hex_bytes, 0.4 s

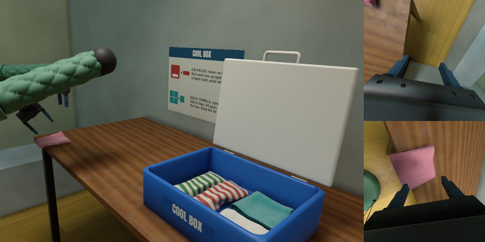R -689 419 1322, 41 83 37, 62 -55 56, 83. L -725 379 1657, 0 100 0, -72 0 70, 79. Camera 525, 1 27 96, 100 -3 0

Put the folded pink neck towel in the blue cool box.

8FC66581B6268018033F57FF7FE80080080080147C
